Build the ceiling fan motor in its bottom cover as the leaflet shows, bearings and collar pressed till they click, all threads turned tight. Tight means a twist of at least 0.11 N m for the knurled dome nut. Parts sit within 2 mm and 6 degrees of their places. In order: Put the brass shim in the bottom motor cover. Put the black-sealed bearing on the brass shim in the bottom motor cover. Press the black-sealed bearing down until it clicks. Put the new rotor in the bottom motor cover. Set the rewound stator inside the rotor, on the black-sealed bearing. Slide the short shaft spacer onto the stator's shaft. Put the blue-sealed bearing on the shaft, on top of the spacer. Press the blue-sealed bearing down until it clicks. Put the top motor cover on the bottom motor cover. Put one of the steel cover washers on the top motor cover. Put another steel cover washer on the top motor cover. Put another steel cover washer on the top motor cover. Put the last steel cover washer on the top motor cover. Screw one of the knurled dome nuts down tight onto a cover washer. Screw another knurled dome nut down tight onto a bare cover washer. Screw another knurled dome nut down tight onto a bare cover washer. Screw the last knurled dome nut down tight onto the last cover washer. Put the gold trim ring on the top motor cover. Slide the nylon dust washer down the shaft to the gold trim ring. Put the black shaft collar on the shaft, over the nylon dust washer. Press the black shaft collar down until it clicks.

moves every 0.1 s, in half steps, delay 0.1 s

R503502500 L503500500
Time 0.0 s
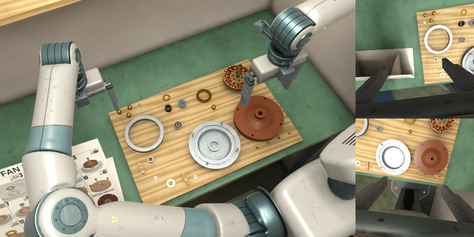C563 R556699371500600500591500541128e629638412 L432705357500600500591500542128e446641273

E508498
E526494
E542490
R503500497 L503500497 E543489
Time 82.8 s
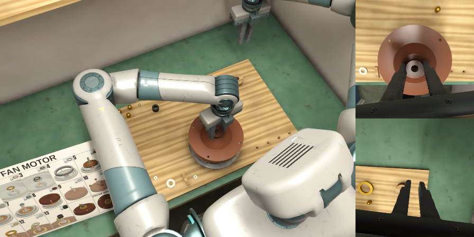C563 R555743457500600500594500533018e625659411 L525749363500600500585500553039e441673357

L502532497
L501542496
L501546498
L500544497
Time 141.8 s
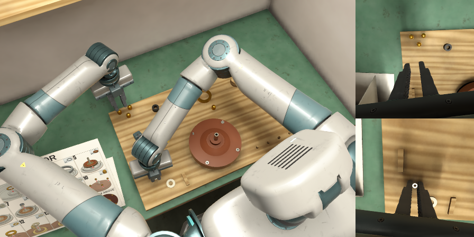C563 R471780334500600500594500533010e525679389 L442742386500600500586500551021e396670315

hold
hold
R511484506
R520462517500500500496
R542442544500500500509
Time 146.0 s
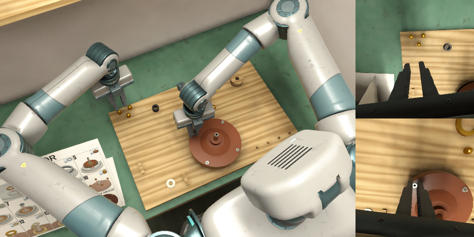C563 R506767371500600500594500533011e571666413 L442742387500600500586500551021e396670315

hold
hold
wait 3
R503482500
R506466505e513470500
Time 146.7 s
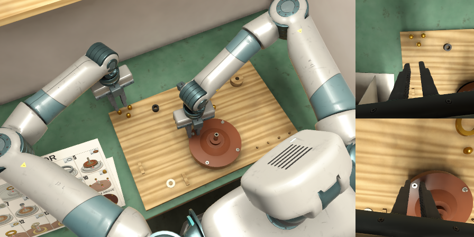C563 R506767371500600500594500533021e571666413 L442742387500600500586500551021e396670315

R522458531e538462503
R541466558502500501506
R557482585
R567498600
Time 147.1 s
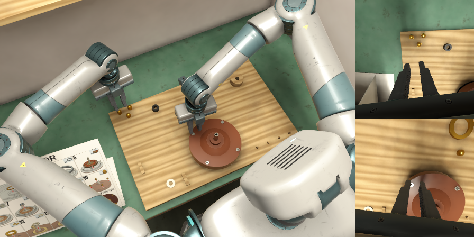C563 R508762375500600500594500533027e576662413 L442742386500600501586500551021e396670315

R571512606
R570522607
R566532599
R560538590e570522503
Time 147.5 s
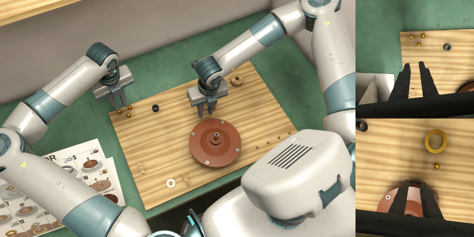C563 R518762391499600500594501533027e593662415 L442742387500600500586500551021e396670315

R545542566e549520502
R529538544
R516528522
hold
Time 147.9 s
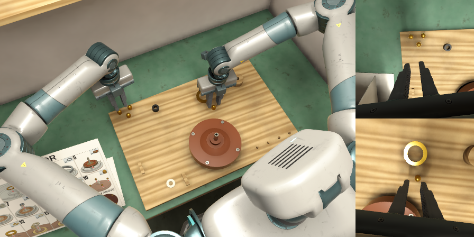C563 R526768403499600500594501533027e602666416 L442742387500600500586500551021e396670315

hold
hold
hold
R501520498
R501538498
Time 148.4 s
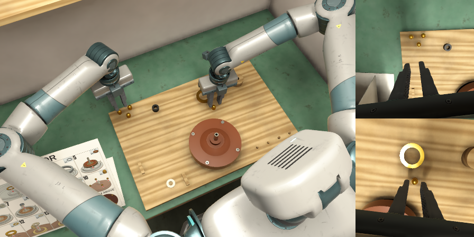C563 R527770405500600500594500533027e603667416 L442742387500600500586500551021e396670315

R501550498
R503548500
R501534498500500500500
hold
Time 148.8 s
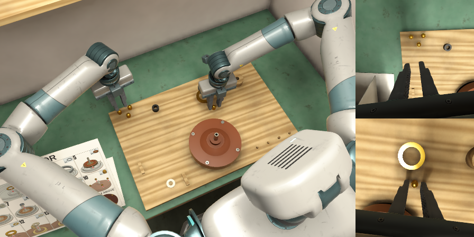C563 R527776405500600500594500533027e602671416 L442742387500600500586500551021e396670315

hold
hold
R501502498
hold
R501502498500500500473
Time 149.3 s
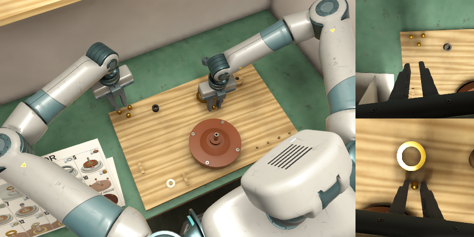C563 R527779405500600500594500533027e601672416 L442742387500600500586500551021e396670315

hold
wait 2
R501498498
R502480497500492500500
R503462492500484500500
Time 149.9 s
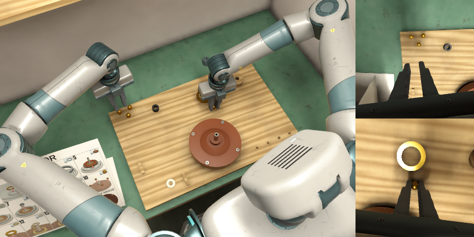C563 R527779405500600500594500533016e601672416 L442742387500600500586500551021e396670315

R505448484500472500500
R508446473500464500500
R512446464500458500500e511458496
R515448456500456500500e509458494
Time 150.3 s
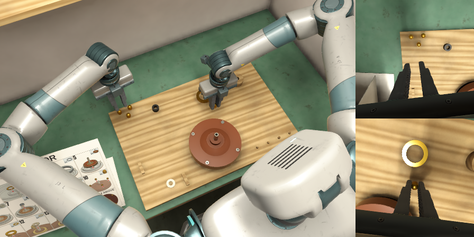C563 R528772403500600500590500544016e603668416 L442742387500600500586500551021e396670315

R517448450498454499500
R518448446498454499500
R518448443498454499500
R518450443500454500500
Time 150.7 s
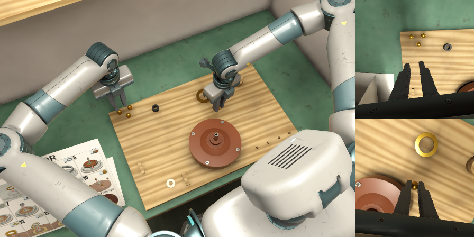C563 R530764396500600500576500565016e605662415 L442742387500600500586500551021e396670315

R518456443500454500500
R517464448500454500500
R514478455500458500500e498478496
R511490466500466500500
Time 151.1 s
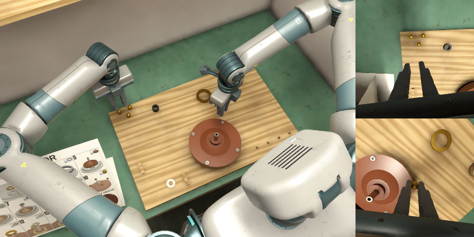C563 R532756387500600500558500582016e606657414 L442742387500600500586500551021e396670315

R507498478500476500500
hold
hold
hold
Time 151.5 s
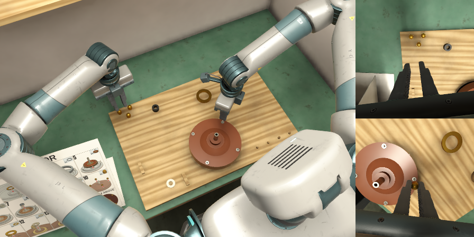C563 R534755383500600500545500589016e606655414 L442742387500600500586500551021e396670315

R501502498
hold
R501504498
R501518498
R501534498
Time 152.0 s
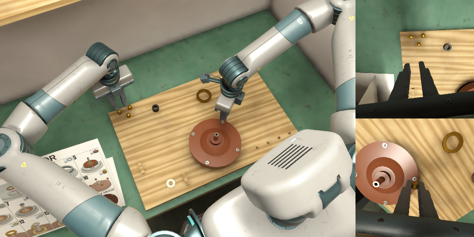C563 R534755383500600500544500590016e606655414 L442742387500600500586500551021e396670315

R501542498
R501540498
R501534498
R501526498
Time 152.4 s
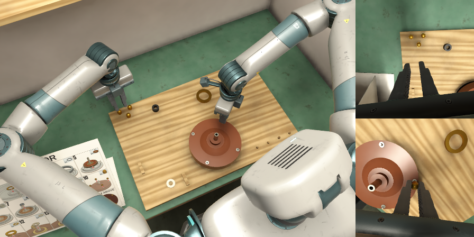C563 R534760383500600500544500590016e605659415 L442742387500600500586500551021e396670315

R501524498
R501522498
hold
hold
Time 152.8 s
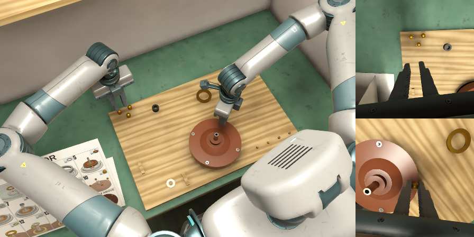C563 R534765383500600500544500590016e604662415 L442742387500600500586500551021e396670315

R501504498
hold
hold
R501504498500546500500e497502500
R501504498500594500500
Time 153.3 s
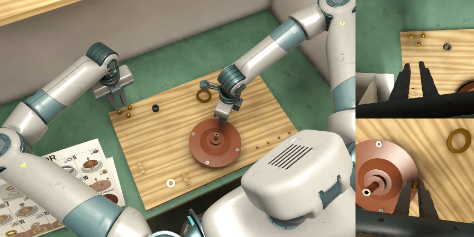C563 R534765383500600500544500590016e604663415 L442742387500600500586500551021e396670315

R501504498500632500500
R501504498500648500500e506520502
R501504498500652500500
R501504498500654500500e506518502
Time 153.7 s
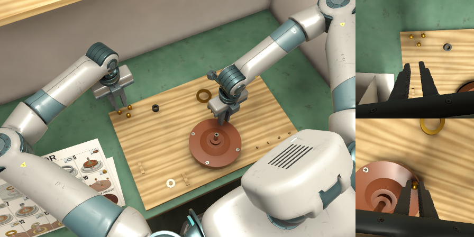C563 R533765383500600500590500543016e604664416 L442742387500600500586500551021e396670315

R501504498500654500500
R503504500500654500500e504520501
R503504500500654500500
R503504500500654500500e509520502
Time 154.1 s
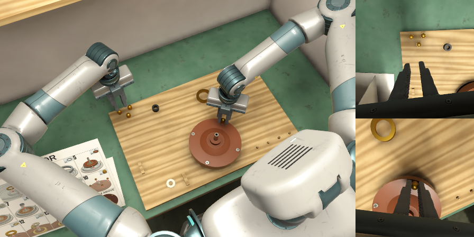C563 R533765383500600500593500463016e605667416 L442742387500600500586500551021e396670315

R503504500500654500500
R503504500500656500500e509520502
R504504498500656500500
R504504498500656500500e507520500
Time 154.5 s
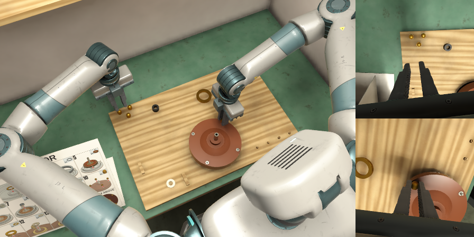C563 R533765383500600500535500406016e606670416 L442742387500600500586500551021e396670315

R504504498500654500500
R504504498500654500500e507520500
R504504498500654500500
R504504498500656500500e507516500
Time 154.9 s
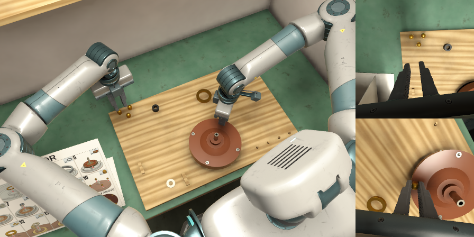C563 R533765383500600500455500411016e607673416 L442742387500600500586500551021e396670315

R502504497500656500500
R502504497500656500500
R502504497500654500500e506524499
R502502497500654500500
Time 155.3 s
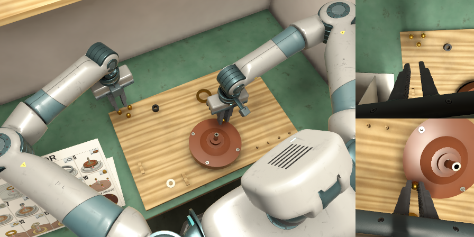C563 R533765383500600500403500474016e608676416 L442742387500600500586500551021e396670315

R502502497500654500500e506520499
R502502497500648500500
R502502497500608500500
R502502497502562501500
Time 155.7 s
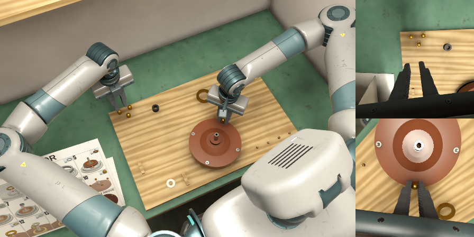C563 R534765383500600500415500552016e609680416 L442742387500600500586500551021e396670315

hold
hold
hold
hold
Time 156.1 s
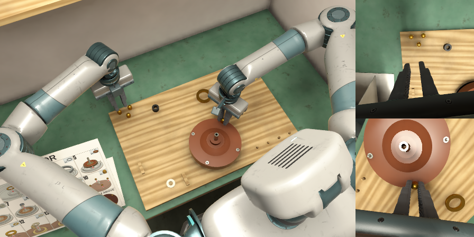C563 R534765383500600500426500567016e610681416 L442742387500600500586500551021e396670315

R501502496500454500510
R501502496500408500509e496482502
R500502497500370500500
R500500500500354500500
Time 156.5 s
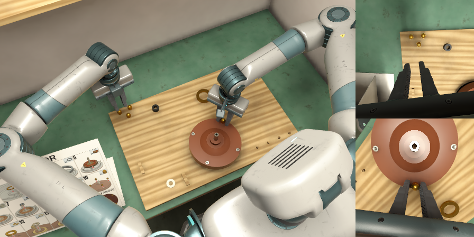C563 R534765383500600500411500545025e609681416 L442742387500600500586500551021e396670315

R501500498500350500500e494476501
R501500498500348500500
R501502498500346500500
R501502498500346500500e493482500
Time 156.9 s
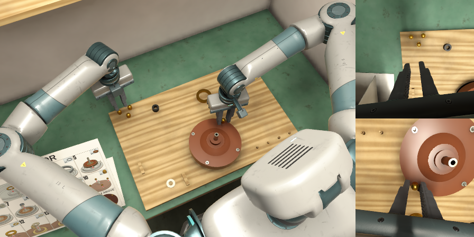C563 R534765383500600500406500466025e608677416 L442742387500600500586500551021e396670315

R501502498500346500500
R501500498500348500500e493478500
R501500498500348500500
R501500498500348500500e493476500
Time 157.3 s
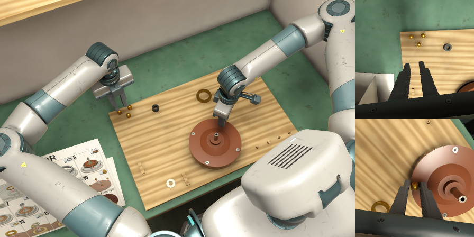C563 R534765383500600500462500408025e607674416 L442742387500600500586500551021e396670315

R501502498500346500500
R501500498500346500500
R501502498500346500500e496482499
R501502498500348500500
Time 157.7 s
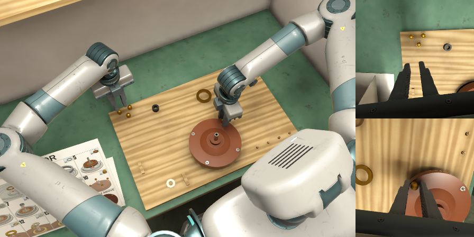C563 R534765383500600500533500406025e606671416 L442742387500600500586500551021e396670315

R501500498500348500500e491476498
R501500498500348500500
R501500498500346500500
R501502498500346500500e491482498
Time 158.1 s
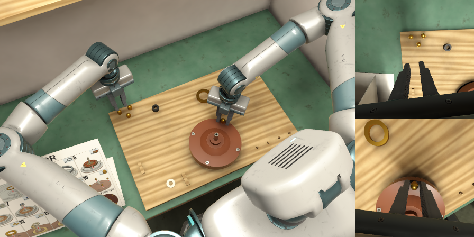C563 R534765383500600500592500461025e605667416 L442742387500600500586500551021e396670315

R501502498500346500500
R500500500501348498500
R501500498501348498500e488480499
R501500498500362500500
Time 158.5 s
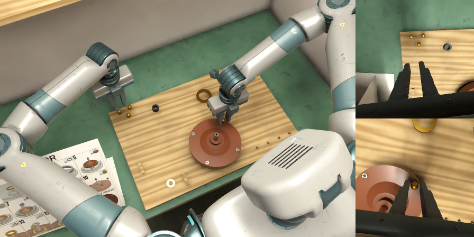C563 R534765383500600500586500551025e604665416 L442742387500600500586500551021e396670315

R501502498500440500500
R501502498500530500475e500502500
R501502498500602500500
R501502498500636500500
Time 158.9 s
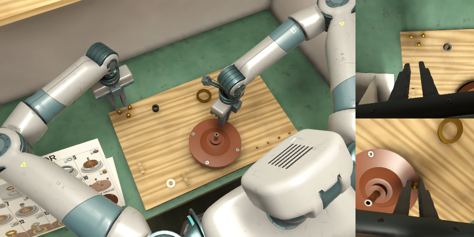C563 R534765383500600500563500577016e604663415 L442742387500600500586500551021e396670315

R501502498500648500500e504520501
R501502498500652500500
R501502498500654500500e504518501
R503502500500656500500
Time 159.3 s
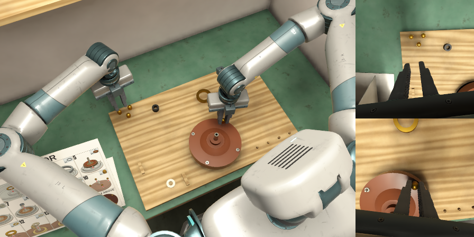C563 R533765383500600500600500502015e604666416 L442742387500600500586500551021e396670315

R503502500500654500500e509516502
R503502500500654500500
R503502500500654500500
R503502500500654500500e507520500
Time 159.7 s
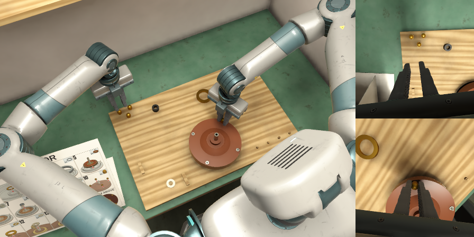C563 R533765383500600500569500427015e606669416 L442742387500600500586500551021e396670315

R504502498500654500500
R504502498500654500500e507518500
R504502498500656500500
R504502498500656500500e507518500
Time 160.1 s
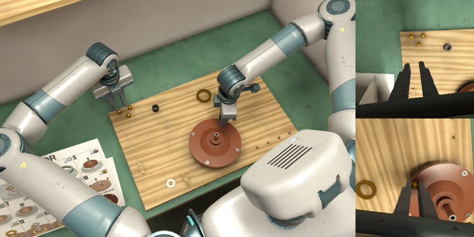C563 R533765383500600500502500400015e607672416 L442742387500600500586500551021e396670315

R504502498500654500500
R504502498500654500500e507516500
R502502497500654500500
R502502497500654500500
